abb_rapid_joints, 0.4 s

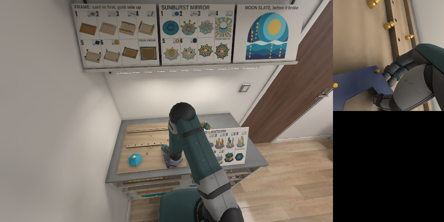R joints -23 53 130 -45 -31, 466 167 849, 25 -23 -94, 68 74 0, 24, tips 16 28 124, 24 67 125, 7 67 125. Torso joints 748. Base. Camera 23 174 1706, 74 1 -68, 1 -100 0
MoveAbsJ [-22.9,53.1,130.1,-44.8,-31.2], vmax, fine, tool0;
g_MoveTo 23.7;
Set_thumb [15.7,28.0,124.0];
Set_index [23.9,66.8,125.0];
Set_middle [6.9,66.6,125.2];
Set_torso [748.0];
Set_base [0.0,0.0,0.0];

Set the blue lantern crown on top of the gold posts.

MoveAbsJ [-24.2,52.9,132.1,-48.6,-37.4], vmax, fine, tool0;
g_MoveTo 8.1;
Set_thumb [16.7,49.1,116.9];
Set_index [21.8,55.7,122.0];
Set_middle [5.8,55.4,120.9];
